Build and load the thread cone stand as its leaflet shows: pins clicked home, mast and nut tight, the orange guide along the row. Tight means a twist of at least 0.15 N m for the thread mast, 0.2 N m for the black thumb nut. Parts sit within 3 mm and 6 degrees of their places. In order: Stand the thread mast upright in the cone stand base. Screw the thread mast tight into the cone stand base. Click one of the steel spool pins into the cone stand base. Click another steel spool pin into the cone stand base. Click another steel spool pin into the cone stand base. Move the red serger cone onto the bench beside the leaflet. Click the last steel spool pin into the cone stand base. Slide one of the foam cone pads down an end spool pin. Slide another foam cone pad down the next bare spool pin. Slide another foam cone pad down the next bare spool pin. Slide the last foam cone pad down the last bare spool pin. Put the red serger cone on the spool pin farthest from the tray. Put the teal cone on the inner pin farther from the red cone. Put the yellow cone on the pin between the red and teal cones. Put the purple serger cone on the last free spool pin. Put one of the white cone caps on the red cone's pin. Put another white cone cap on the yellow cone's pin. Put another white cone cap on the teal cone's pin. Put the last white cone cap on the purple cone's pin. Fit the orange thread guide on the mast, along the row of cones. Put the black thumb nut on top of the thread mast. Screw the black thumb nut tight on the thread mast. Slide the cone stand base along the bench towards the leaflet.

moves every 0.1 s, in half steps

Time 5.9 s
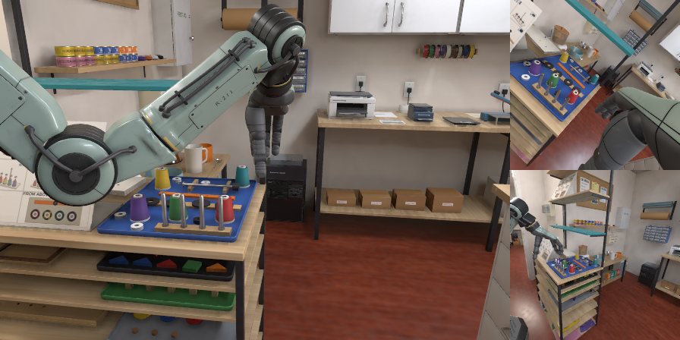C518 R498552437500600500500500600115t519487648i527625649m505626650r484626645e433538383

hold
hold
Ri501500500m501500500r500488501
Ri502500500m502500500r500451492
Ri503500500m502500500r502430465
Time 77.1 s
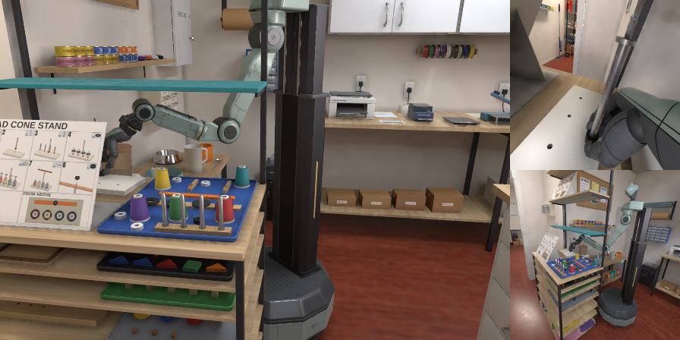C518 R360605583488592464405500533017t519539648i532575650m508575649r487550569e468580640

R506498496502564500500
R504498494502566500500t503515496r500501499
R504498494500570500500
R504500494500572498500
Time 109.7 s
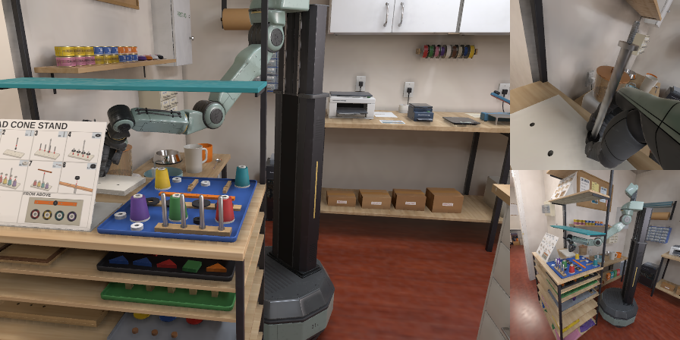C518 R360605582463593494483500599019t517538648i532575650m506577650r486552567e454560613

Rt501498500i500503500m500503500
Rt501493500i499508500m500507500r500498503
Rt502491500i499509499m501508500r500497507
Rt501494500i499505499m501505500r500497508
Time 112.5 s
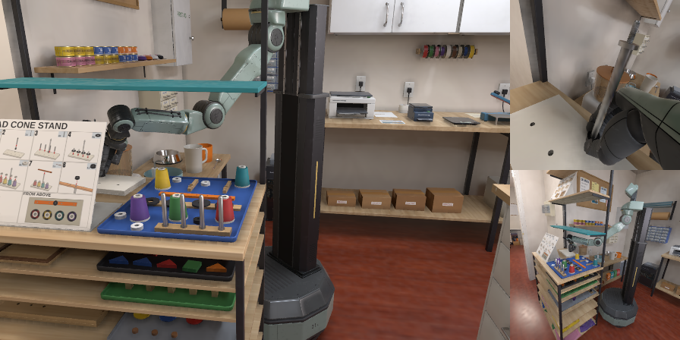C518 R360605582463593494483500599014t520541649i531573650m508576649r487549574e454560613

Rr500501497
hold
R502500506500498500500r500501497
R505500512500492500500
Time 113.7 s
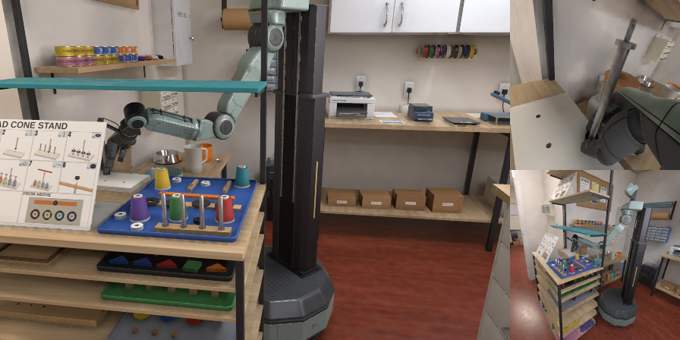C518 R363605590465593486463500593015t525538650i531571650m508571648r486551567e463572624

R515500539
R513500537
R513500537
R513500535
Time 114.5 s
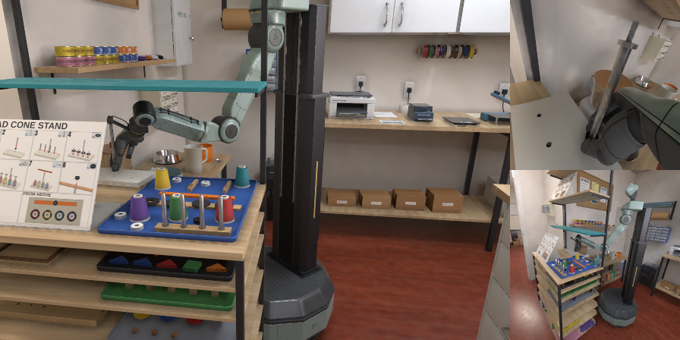C518 R367605600465593486463500593015t525538649i531572650m508571648r486551567e468577632

R508498521t499518495i498492498m500495498
R503498510t499500500i500499500m500499500
R502498502t499500500i500500499m500501500
R500498500t499500500i500501500
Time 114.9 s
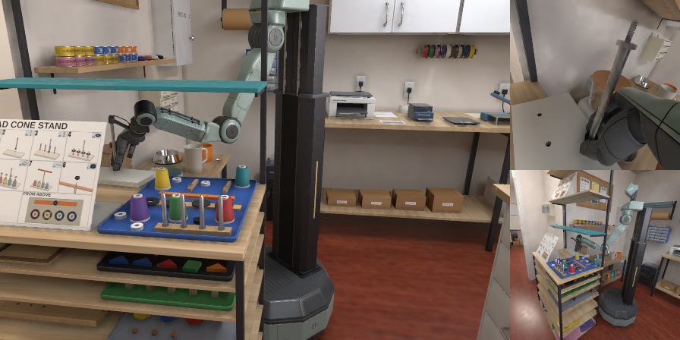C518 R368605602465593486464500593018t526535650i532573650m508572648r486551567e468578632

R500498498t499502500i500499500
Rt499502499i500499500
R500500500t499499499i500503500m500504500
Rt497494498i500508499m500510500r500498504
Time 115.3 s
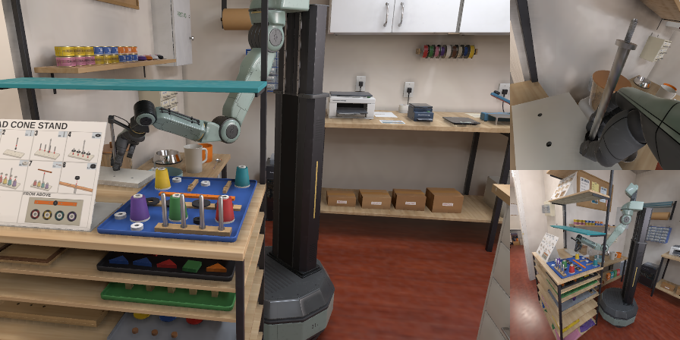C518 R368605602465593487464500593022t525534650i532575650m508575648r486551567e468578632

Rt495492498i499511499m500512501r500497507
Rt495494499i499507500m500507501r500497508
Rt497499500i499502501m500501501r500499507
Rr500500505
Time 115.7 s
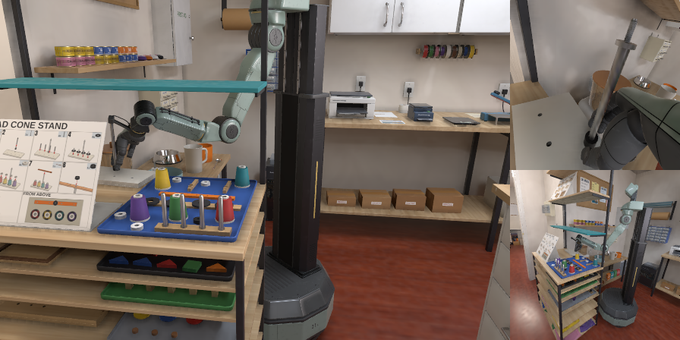C518 R368605602465593487464500593036t520528648i531583650m508583649r487548577e468578632

hold
Rr500500502
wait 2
R519492507
R537484513500498500500t499501500i500498500m500499500
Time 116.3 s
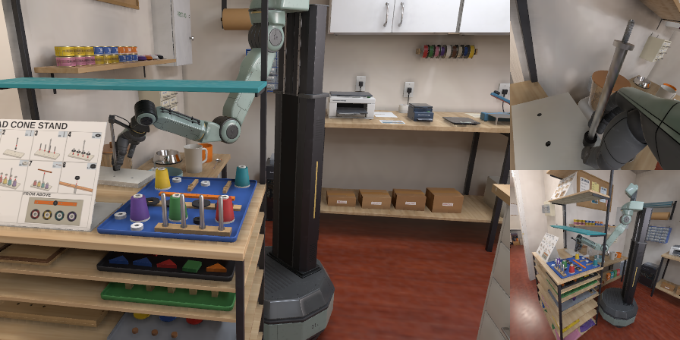C518 R368605602465593487464500593034t520529648i530582650m508583650r487548579e469579633

R545478510500488502500t499504500i500494500m500496500
R548478504502478502500m500496500
R544480496504470502500t500504500m500496500
R535482489506466502500t500499500m500501500
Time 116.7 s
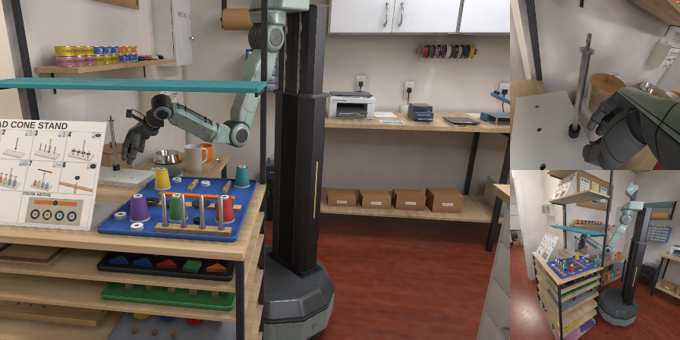C518 R380599603466593483450498586026t519533648i530577650m508578650r487548579e479584638

R533484485506464502500t501507499i500496499m500497499r500500499
R533484485504464502500t500500501i501500500m500499500r500500501
R533484487504464504500t500501500i500500499m500499500r500500501
R533484487504462504500t501508498i499497499m500496499r500501498
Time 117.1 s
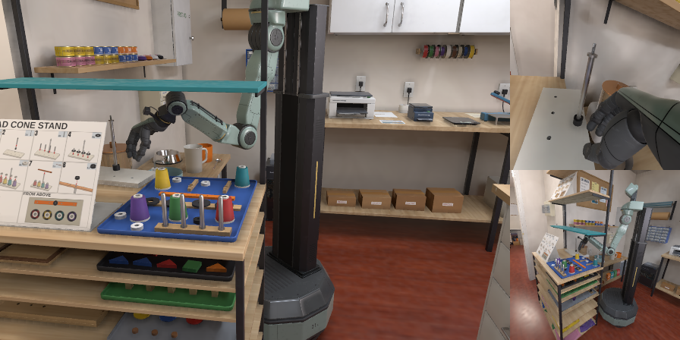C518 R387595600470593478428493569023t520535649i531575650m508577649r487548580e486587644

R531484485504462502500t500501500i500501500m500500501r500501500
R531484485504464502500m500500501
R531484485504464504500r500500501
R531486483504464506500
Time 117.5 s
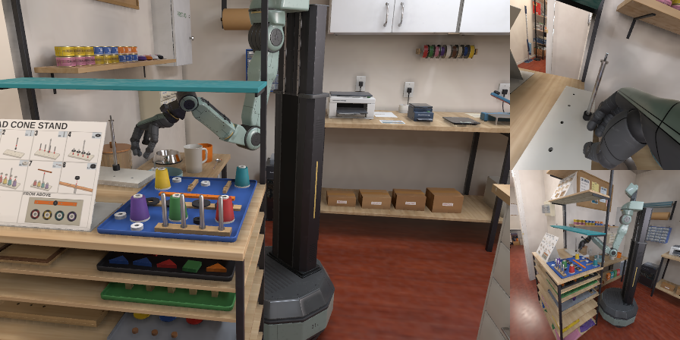C518 R394592596475593474411489545021t520536649i531576650m508576650r487549580e492590649

R531486481504464506500
R530486479504464506500
R530486479506464505500
R528488480507464507500
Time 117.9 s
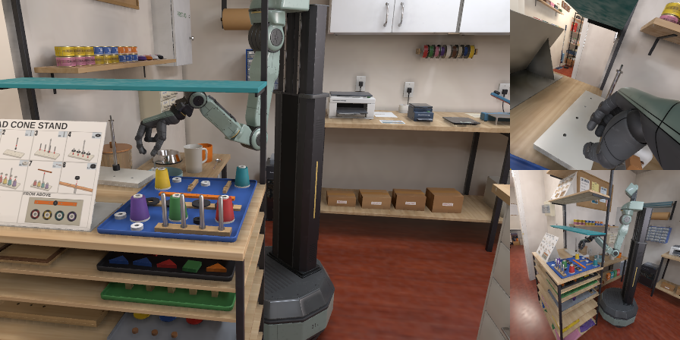C518 R402589592479594472403483518021t520536649i531576650m508576650r487549580e497591653

R528490478505464510500
R528490476505464510500
R526488476507464509500
R526490474507466509500
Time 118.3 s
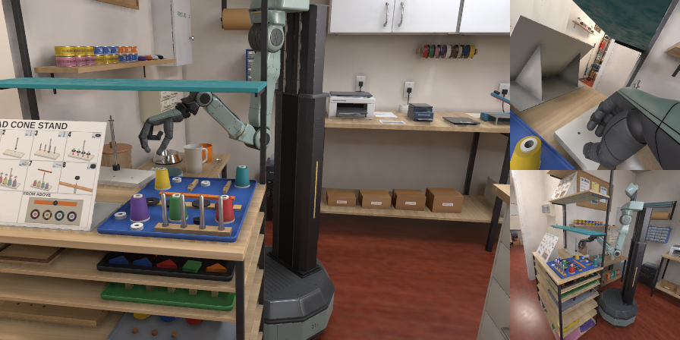C518 R408586587479594471404475489021t520536649i531576650m508576650r487549580e501591656

R526490472505466512500
R526492472505466512500
R524494472505466512500
R524492470505466514500
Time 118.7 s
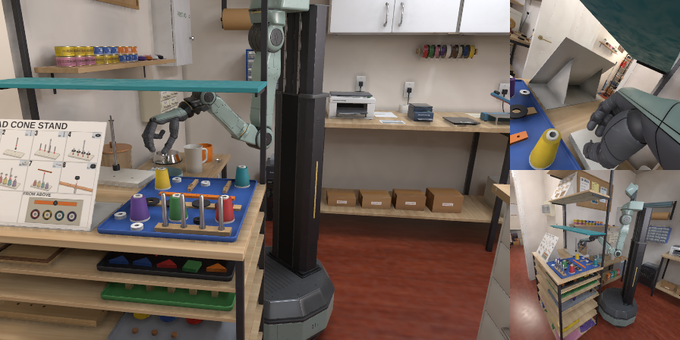C518 R413584580478593471413468463021t520536649i531576650m508576650r487549580e503592658

R524492470505466514500
R524494470505466514500
R524494470505466516500
R525494468505468516500
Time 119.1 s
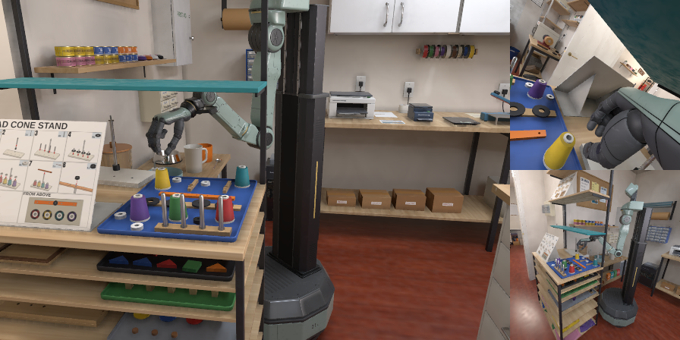C518 R419583573475592469430461440021t520536649i531576650m508576650r487549580e504592659

R525492468505468516500
R525494468505468518500
R525494466505468518500
R527494466505468518500
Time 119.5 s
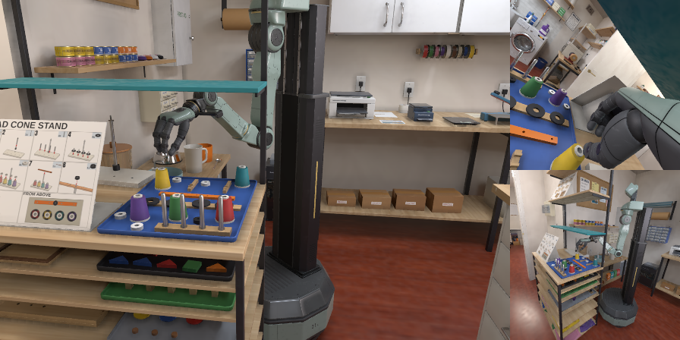C518 R424581566471590467449457425021t520536649i531576650m508576650r487549580e503592658

R527492466504468520500
R527494466504470520500
R529494464504470522500
R529494464504470522500
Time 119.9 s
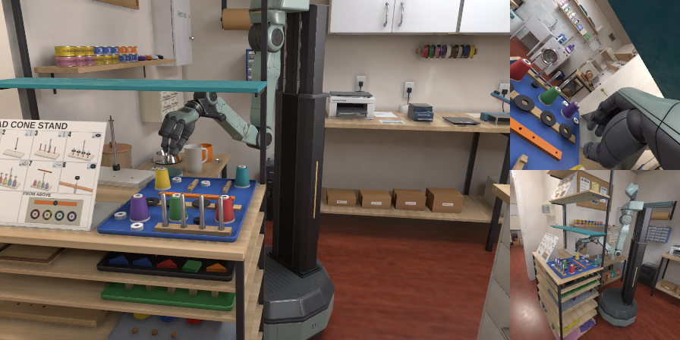C518 R430580558465586463476454414021t520536649i531576650m508576650r487549580e503592657

R529494464502472522500
R531494463502472524500
R531494463502472526500
R531492461500474526500
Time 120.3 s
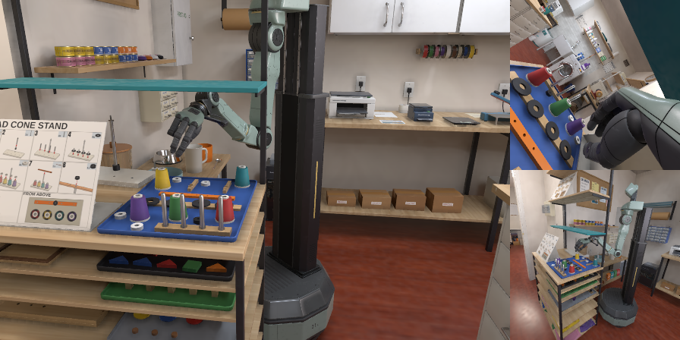C518 R436578550458580457504455411021t520536649i531576650m508576650r487549580e502591655

R531494461500474526500
R531496461500474526500
R533494461498476526500
R533494461498476526500
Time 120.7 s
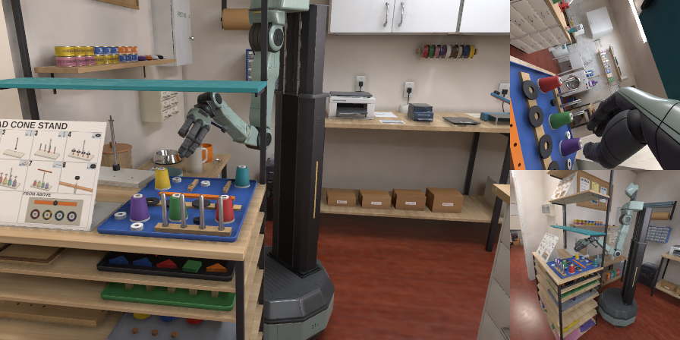C518 R444576539451569447534460415021t520536649i531576650m508576650r487549580e502591653

R531496461498476528500
R533498459498474528500
R533502457498474526500
R532502455496474524500
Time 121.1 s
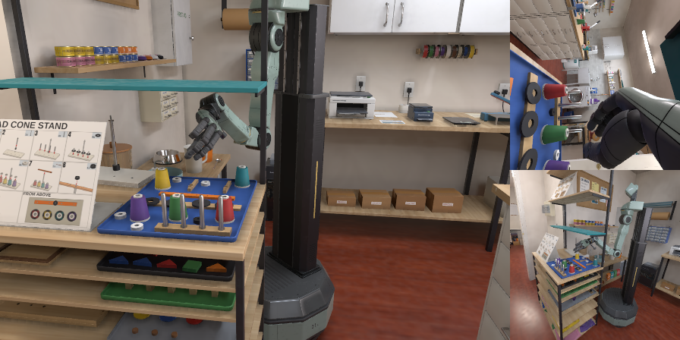C518 R450575531448559438555468423021t520536649i531576650m508576650r487549580e501591650

R534506453496474524500
R536510451496472526500
R536514449494472525500
R536518445494472523500
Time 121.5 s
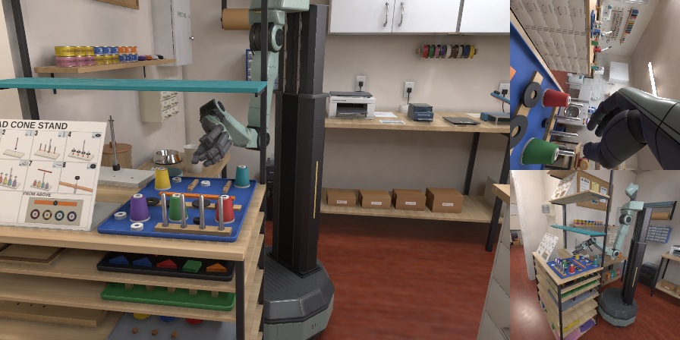C518 R459577518452545425577480439021t520536649i531576650m508576650r487549580e499590646

R537524441494470521500
R539532439494468521500
R539538435493468519500
R541540432493468517500
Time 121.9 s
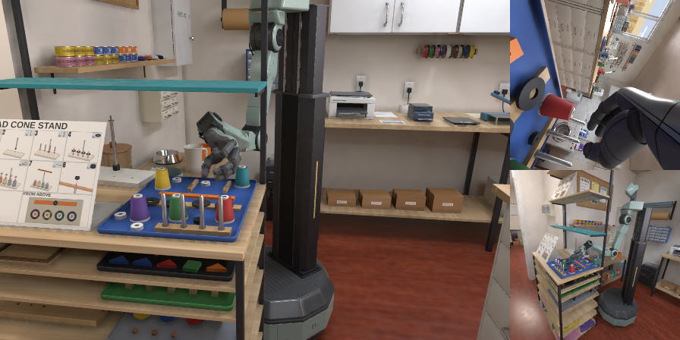C518 R468583503464534413591491459021t520536649i531576650m508576650r487549580e496588637

R539542433491468515500
R535540435493472515500
R520528444497482508500
R505516459498490504500
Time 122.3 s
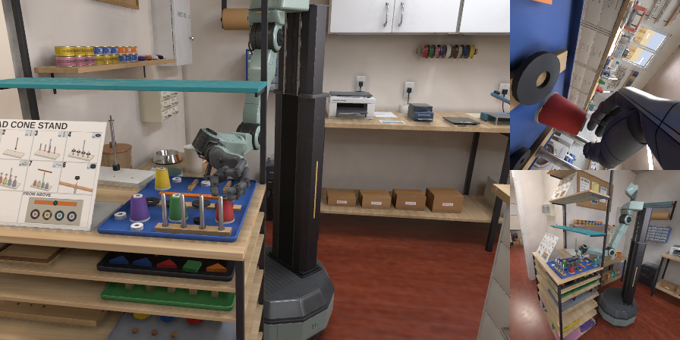C518 R476591489479526406598499478021t520536649i531576650m508576650r487549580e492583626

R500508480
hold
hold
hold
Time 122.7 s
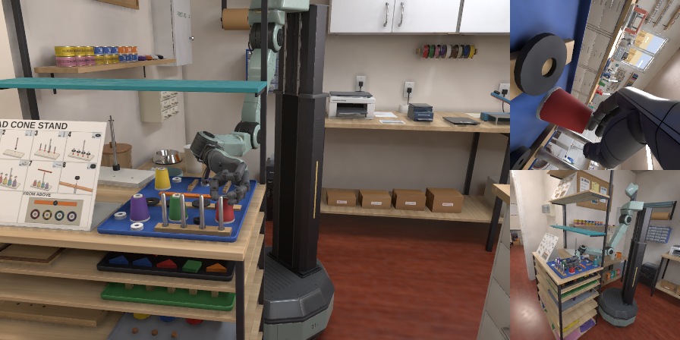C518 R476592486481526405598500480021t520536649i531576650m508576650r487549580e491582623

hold
R497504484
R494508470
R493508468
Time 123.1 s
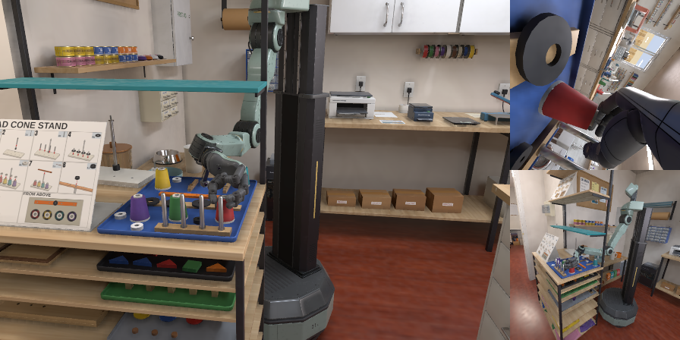C518 R475593482481526405598500480021t520536649i531576650m508576650r487549580e490580620

R496508472
R497504484
R500500496
hold
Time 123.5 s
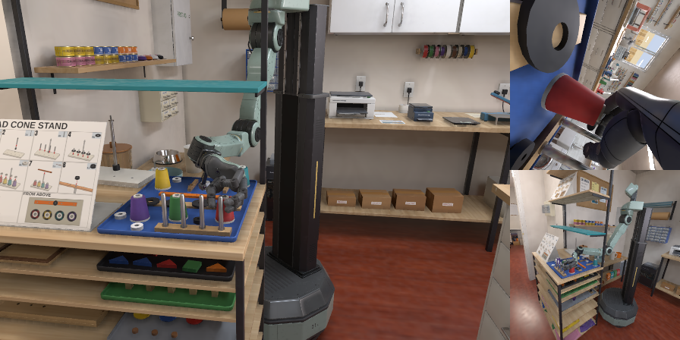C518 R475593479481526405598500480021t520536649i531576650m508576650r487549580e489578617

Rt500502500i500499500m500498500
Rt500506500i500496500m500495500
Rm500495500
Rt500505500i500496500m500494500
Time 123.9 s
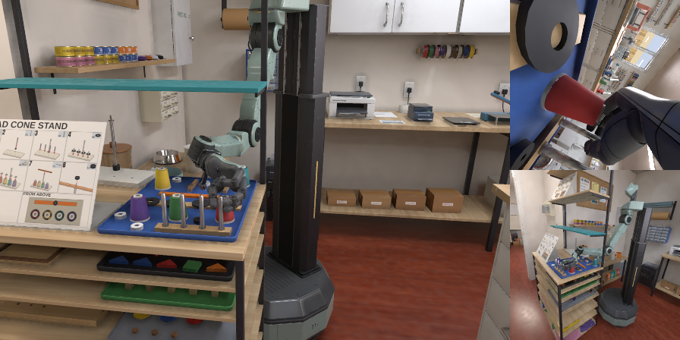C518 R475593479480526405598500480012t520541649i531573650m508572650r487549580e489578617

Rt500505500i500496500m500494500
Ri500496500m500494500
Rt500500499i500495500m500499499
Rt500506498i499498499m500497498
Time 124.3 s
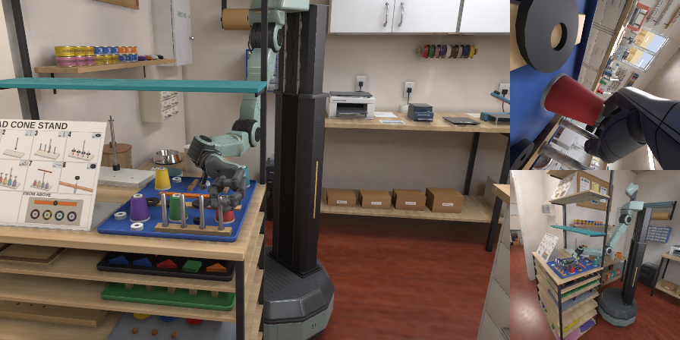C518 R475593479480526405598500480008t520542649i531569650m508568650r487549580e489578617

Rt501514496i499496498m500495497r500500496
Rt502519494i498495497m499492496
Rt502517494i499493497
Rr500500497
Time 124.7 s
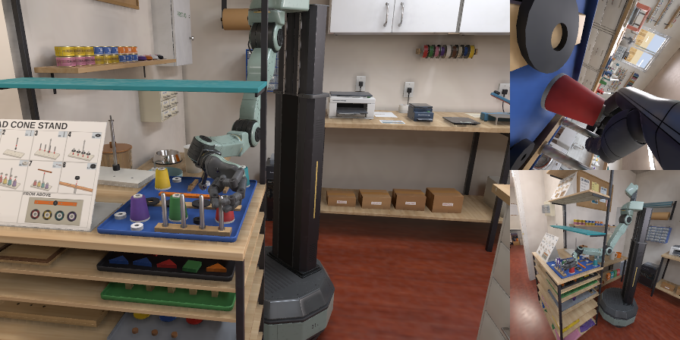C518 R475593479480526405598500480005t520545648i531570649m508567650r487549576e489578617

Ri499492498r500500497
Rr500500497
Rr500501497
R500498500
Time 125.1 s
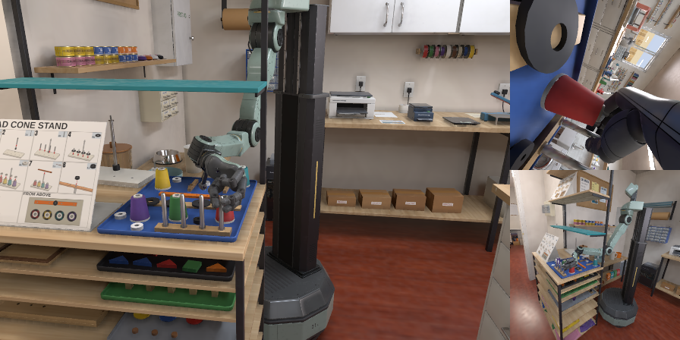C518 R475593479481526405598500480005t520545648i531570650m508567650r487550571e489578617

R500482500t501514495r500501497
R496464502
R484460519500508500500r500501497
R469470543500516498500
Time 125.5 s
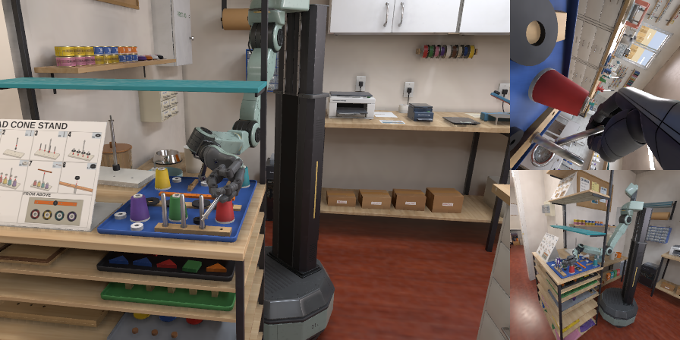C518 R472587482477526406597500476000t520553646i530565648m507563647r487551568e489579618

R457478564498524498500t502509497i498492497m500497499r500501499
R446482575498528500500i499498499
R444486577498530500500t500492503i501504502m501503502r500497512
R466492547498520498500t500495503i501500502m501500502
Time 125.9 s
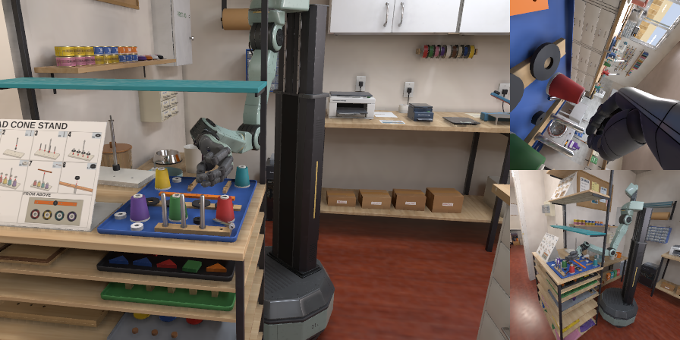C518 R460583498459526413590499457000t520550647i530567649m508564649r487549574e493586632

R489498513t500498502m500498501
Rt500502501i500495500m500498501
R500500498t500503499i500497499m500499499
Rt501510497i499495498m500495498r500501497
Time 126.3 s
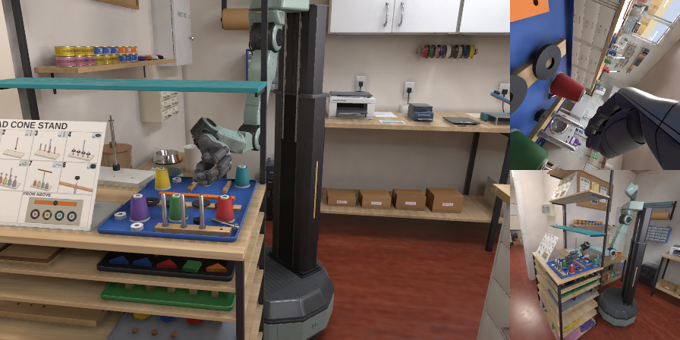C518 R460583498458526413590498456000t520549649i531563650m508563650r487548579e494586634

Rt502516494i498492497m499492496r500500496
Rt501513496i499494498m499493498
R500502500t500504499i500498500m500498500r500500497
Rt500501500i500499500m500499500r500500497
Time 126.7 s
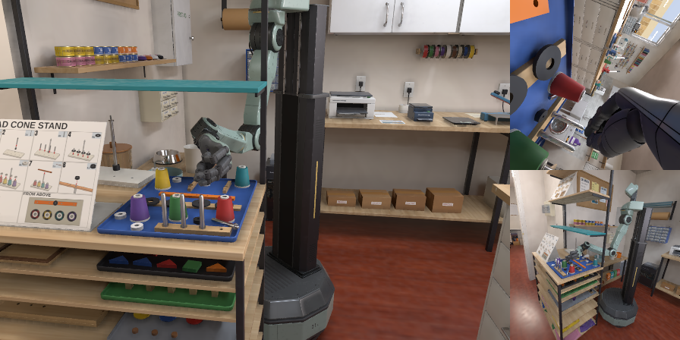C518 R460583498458525413590498456000t520551648i531562650m508561650r487549575e494586634

Rt500502499r500500497
Rr500501498
Rt500503499r500501500
R502500498
R511508491500502500500t500500499i500502500m500502500r500500502
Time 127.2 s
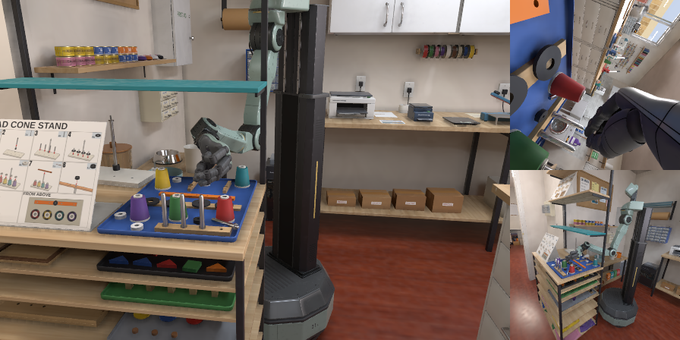C518 R460583498458525413590498456000t520550648i531562650m508561650r487549573e494586634

R525518482500506500500t500492500i501510501m500509500r500499504
R536530469502510502500t500487500i501513500m500514500r500499506
R543536460502512502500t500487501i500511500m500512500
R527528462500510502500m500507500r500500503
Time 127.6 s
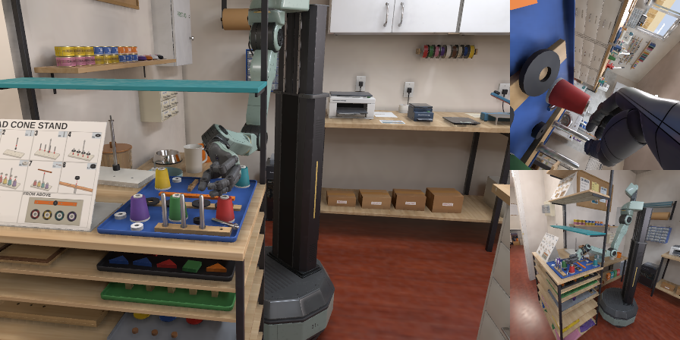C518 R467589492452526416586499450017t520538648i532574650m508574650r487548579e497586632

R506518469t500497500
R497508482
hold
hold
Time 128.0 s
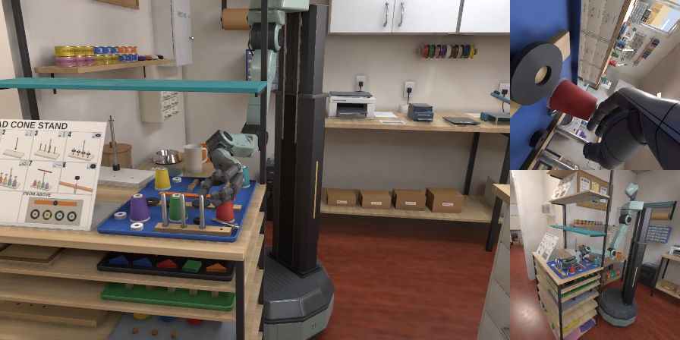C518 R467592487450526417585500448022t520536648i531576650m508577650r487548580e497585629

R500500500
hold
R493502493
R489504485
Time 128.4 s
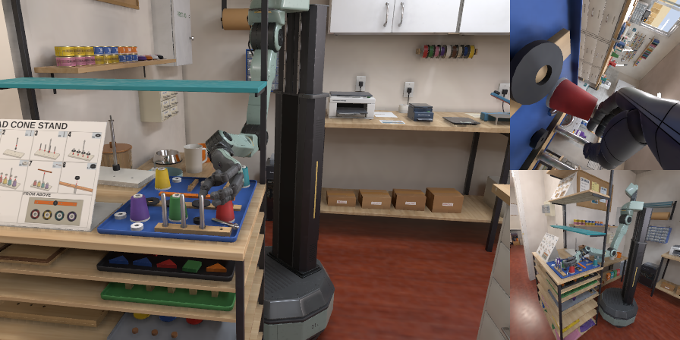C518 R467592487450526417586500448022t520536648i531576650m508577650r487548580e497585629

R486506481
R488506479
R488504479
R489506483
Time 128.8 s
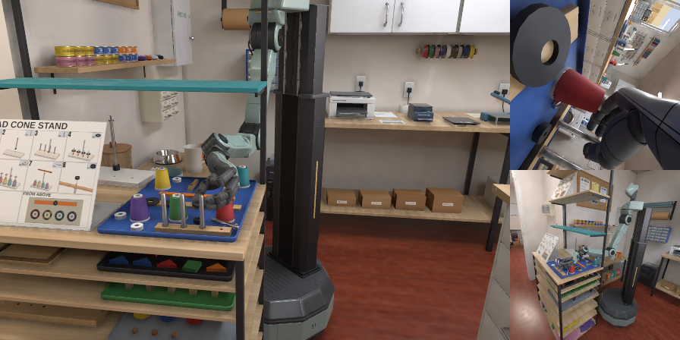C518 R464593482450526417586500448022t520536648i531576650m508577650r487548580e495583624

hold
R498500498
Rt500501500i500498500m500499500
Rt500505500i500495500m500495500
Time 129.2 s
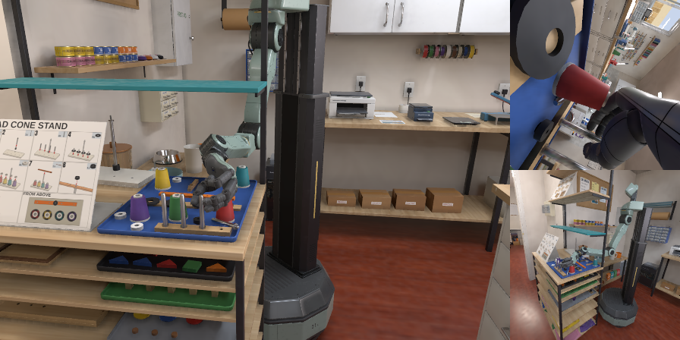C518 R463593481450526417586500448021t520536648i531575650m508576650r487548580e494582623

Ri500494500
Rt500504500i500494500m500495500
Rt500504500i500494500m500495500
Ri500494500m500495500
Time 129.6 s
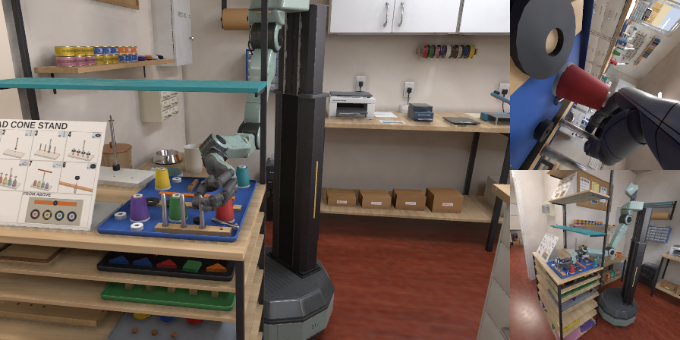C518 R463593481450526417586500448010t520540649i531569651m508570650r487548580e494582623

Rt500499500i499499499m500495500
Rm500498500
Rt500508498i499494498m500498499r500500499
Rt501515496i499491498m500497498r500500497
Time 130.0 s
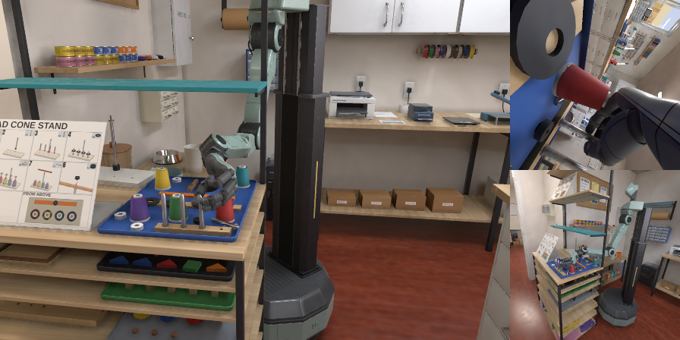C518 R463593481450526417586500448008t520540649i531568650m508567650r487548579e494582623

Rt502520494i498490497m499494496r500500496
Rt501518494r500500496
Ri498489497m499493497r500500497
Rr500500497
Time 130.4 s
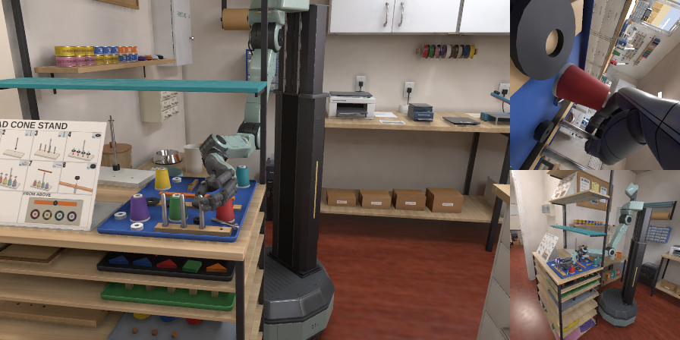C518 R463593481450526417586500448006t519542648i531568651m507567650r487548574e494582623

Ri498489496m500493497r500501497
R500498500
R500482500r500501497
R496464502
